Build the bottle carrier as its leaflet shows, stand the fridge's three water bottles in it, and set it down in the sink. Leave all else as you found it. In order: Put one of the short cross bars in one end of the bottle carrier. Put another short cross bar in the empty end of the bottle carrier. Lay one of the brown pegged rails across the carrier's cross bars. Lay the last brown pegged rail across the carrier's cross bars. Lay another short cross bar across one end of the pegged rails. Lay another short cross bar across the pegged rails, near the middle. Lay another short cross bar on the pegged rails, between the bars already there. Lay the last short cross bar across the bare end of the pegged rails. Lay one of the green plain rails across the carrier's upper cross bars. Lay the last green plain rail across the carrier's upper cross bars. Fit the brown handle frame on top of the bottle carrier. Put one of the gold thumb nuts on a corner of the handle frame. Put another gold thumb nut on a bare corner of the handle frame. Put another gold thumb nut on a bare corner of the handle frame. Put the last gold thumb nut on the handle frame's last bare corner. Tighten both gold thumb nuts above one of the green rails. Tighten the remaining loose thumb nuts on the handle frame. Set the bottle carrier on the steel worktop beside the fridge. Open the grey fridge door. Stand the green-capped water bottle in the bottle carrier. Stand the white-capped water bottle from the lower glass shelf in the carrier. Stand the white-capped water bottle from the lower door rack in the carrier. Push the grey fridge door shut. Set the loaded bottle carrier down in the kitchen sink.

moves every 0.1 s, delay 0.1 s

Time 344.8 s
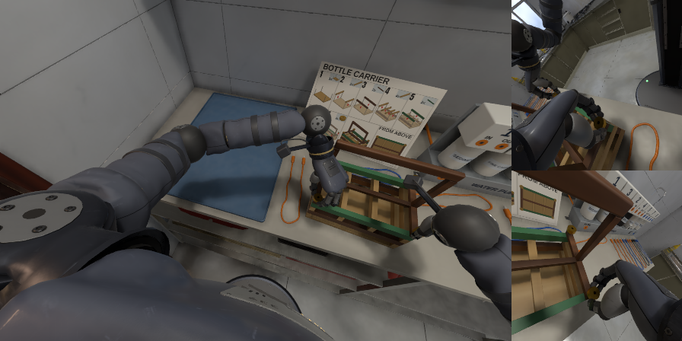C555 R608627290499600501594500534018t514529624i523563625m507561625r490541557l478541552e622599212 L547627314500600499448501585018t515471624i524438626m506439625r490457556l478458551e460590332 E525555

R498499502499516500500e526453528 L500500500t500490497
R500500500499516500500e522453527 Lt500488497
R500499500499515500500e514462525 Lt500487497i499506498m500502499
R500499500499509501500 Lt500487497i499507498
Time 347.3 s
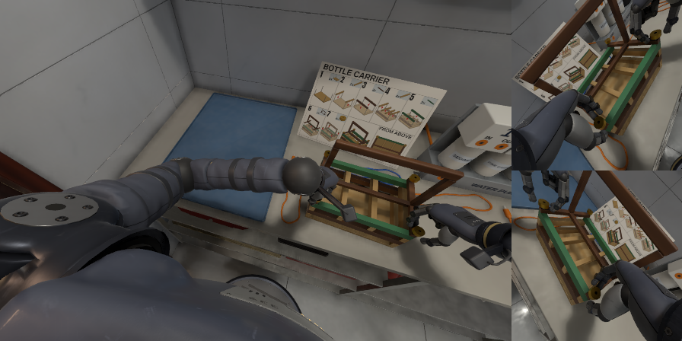C555 R608627290500600500479500598031t515524624i524569625m507570625r490540565l479539559e636558193 L546626315501600500429501430031t515476625i524430626m506430625r490460566l478461559e456607319 E525555

R500499500501471500500 L500501500500471501500
R499500500501481500500e502499509 L500500499500481501500
R499500500500488500500 L499500499500487502500e514499497
R499499501500490500500 L501500498500490501500e512489508
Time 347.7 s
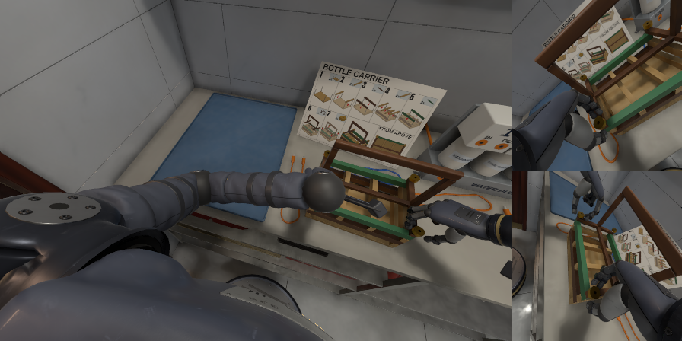C555 R608627291500600500442500582031t515524624i524569625m507570625r490540566l479539560e636559197 L546626315501600500464500407031t515476625i524430626m506430625r490460566l478461559e466612313 E525555

R499500500500489500500 L504499497500491500500e511460536
R500500500500490500500 L500500500500490500500e511441547
R500500500499490501500 L497501504500488501500e510454532
R500500500499490500500 L498501502499489501500e511471516
